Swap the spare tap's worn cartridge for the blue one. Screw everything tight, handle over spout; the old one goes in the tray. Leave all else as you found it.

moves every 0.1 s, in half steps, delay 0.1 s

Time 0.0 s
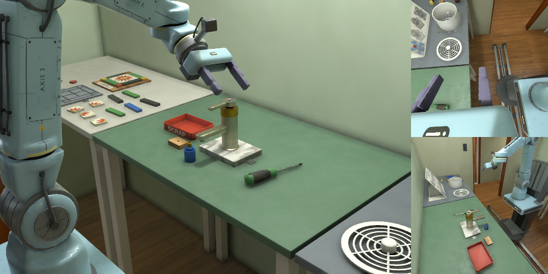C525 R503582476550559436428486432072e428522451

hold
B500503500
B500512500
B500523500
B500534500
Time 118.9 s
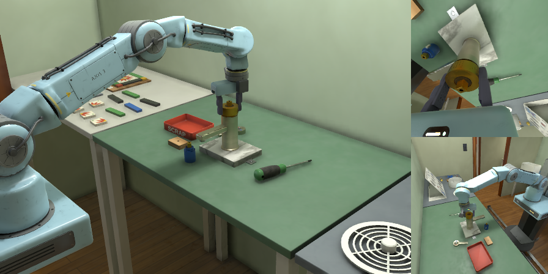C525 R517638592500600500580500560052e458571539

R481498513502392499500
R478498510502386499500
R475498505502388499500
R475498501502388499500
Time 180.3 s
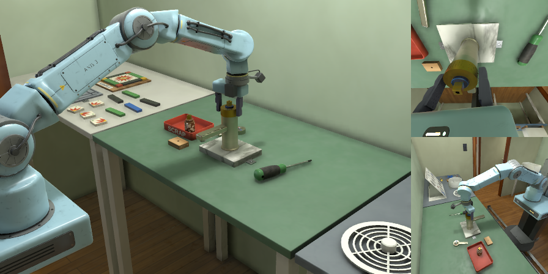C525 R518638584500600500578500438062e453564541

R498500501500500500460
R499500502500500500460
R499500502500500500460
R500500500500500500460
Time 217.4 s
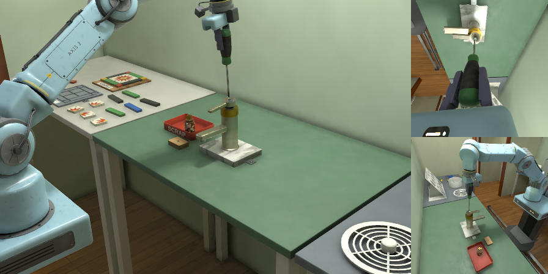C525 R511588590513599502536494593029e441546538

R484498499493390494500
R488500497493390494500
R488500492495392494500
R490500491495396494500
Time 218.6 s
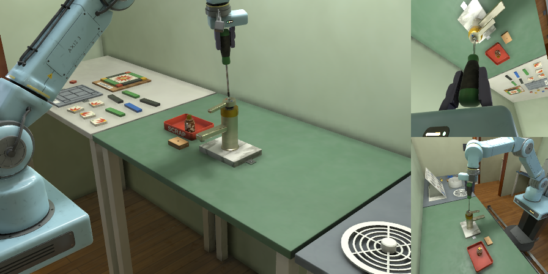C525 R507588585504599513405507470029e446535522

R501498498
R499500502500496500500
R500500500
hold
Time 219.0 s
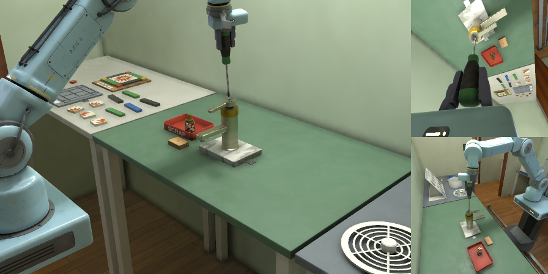C525 R507588585503599513407507463029e447535522

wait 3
R500500500
R500502500501500498500
R500506500
R500510500
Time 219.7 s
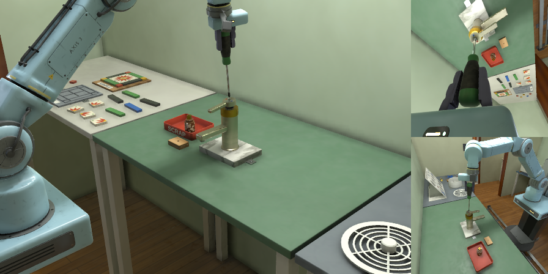C525 R507589584504599513407508463029e446535522

R499512502500514500500
R497510503501536502500
R498508508503564503500
R498506512503586505500
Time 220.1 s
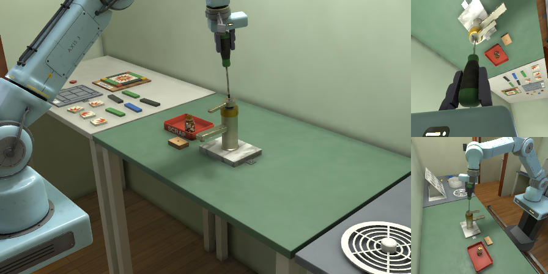C525 R507590585506599514401507489029e444534523

R500506513505598506500
R502506513505604506500
R505506512505606506500
R507506512505606506500
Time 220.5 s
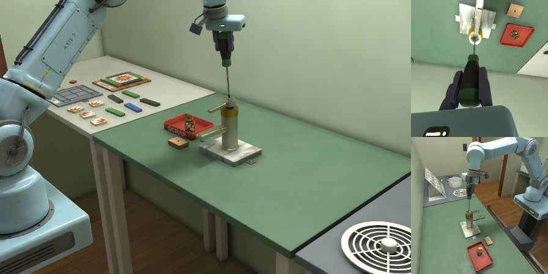C525 R507590588511599512420502560029e440535528

R509506511505610506500
R512506508505610506500
R513506506506612508500
R514506502506614508500
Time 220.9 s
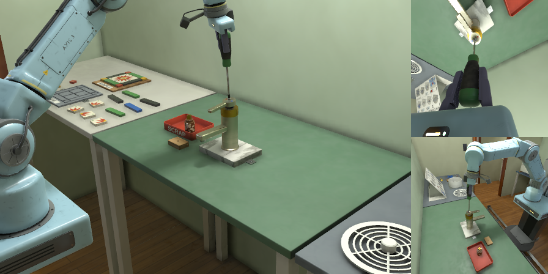C525 R509589590514599506492495600029e439541535

R515508500504612507500
R513508498505614506500
R512508493505612506500
R513508491506610508500
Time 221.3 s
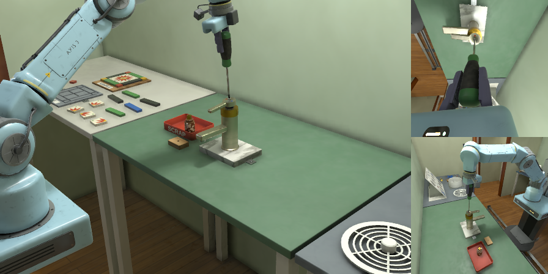C525 R512589589511599499576492564029e442549539

R512508489506612508500
R508508488506614508500
R504508487504614507500
R502508488504614507500
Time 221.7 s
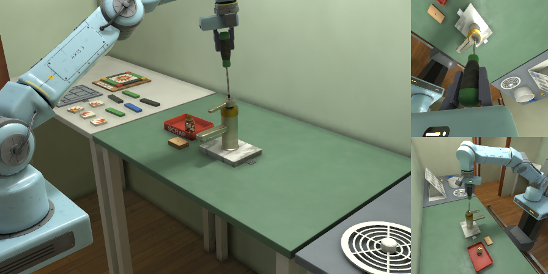C525 R514589587505600498600495495029e447555540

R498508487504614507500
R496508486507614506500
R493508489505608506500
R492508491504606507500e476498518
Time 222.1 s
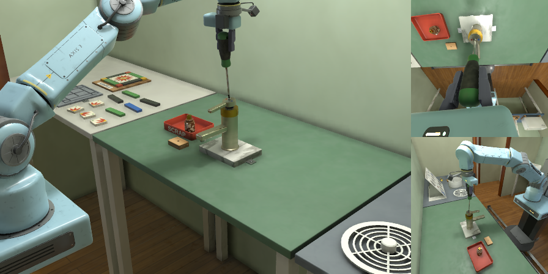C525 R513589584500600502563501422029e445553541

R492508493504588507500e476500518
R493508496501562504500
R496508499499534502500
hold
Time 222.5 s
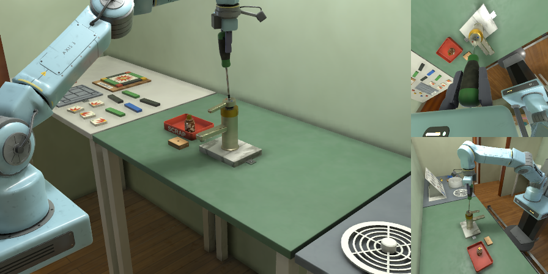C525 R511590583498600505519506402029e441553543

hold
hold
R499504502
R499498502
R500492500498490499500
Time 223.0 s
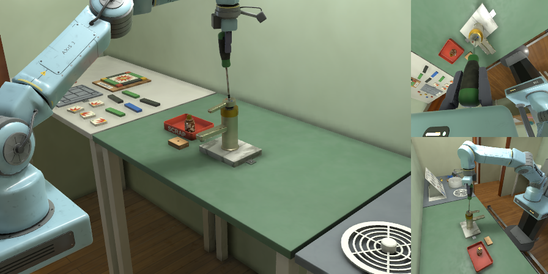C525 R511590583498600505518505402029e441553543

R502486501499474498500
R505488504497446497500
R508494509495418496500
R509498511495402496500
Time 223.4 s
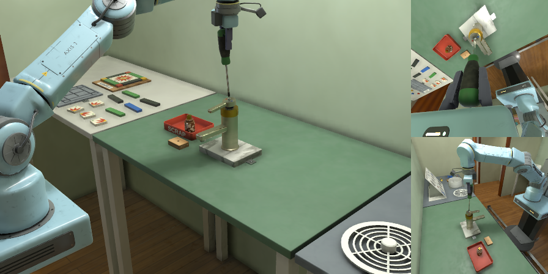C525 R512587584499600502546502411029e445554541

R507498512493394494500
R503500511493392494500
R500500513493394494500
R498498512493392494500
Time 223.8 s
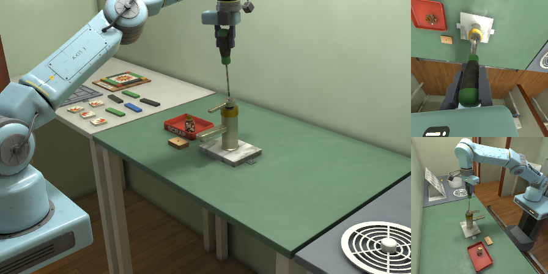C525 R513587587504600498598495483029e448556540

R496498513493388494500
R490500512493386494500
R488500511493386494500
R487498509493388494500
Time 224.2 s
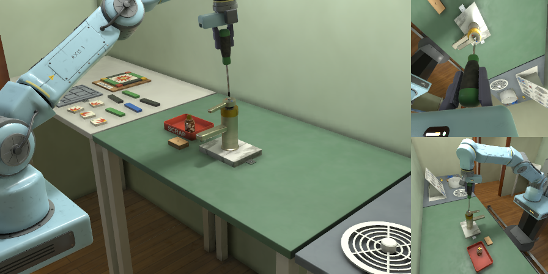C525 R512587589510599499584492554029e444551540

R488500505492386493500
R485500502493388494500
R485500500493390494500
R487500496493388494500
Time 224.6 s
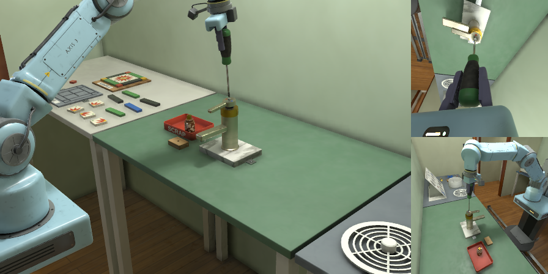C525 R509587590514599505502495600029e439542536

R488500492493390494500
R490500491493394494500
R491498489493396494500
R495500490493396494500
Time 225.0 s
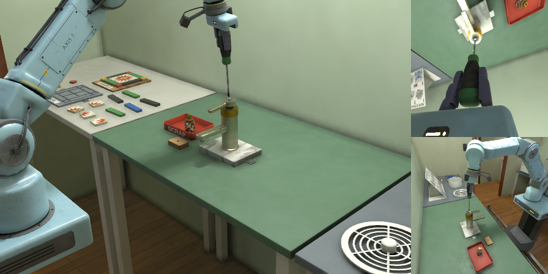C525 R507588588512599510435500576029e440536529

R497500489493400494500e511488478
R500500487495402494500e513492479
R500500487495404494500
R503500488495408494500
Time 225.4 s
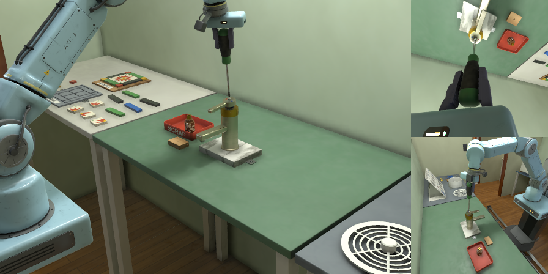C525 R506588586507599513401506510029e443534524

R505498491497430495500
R504500493497450497500
R501500496498476499500
hold
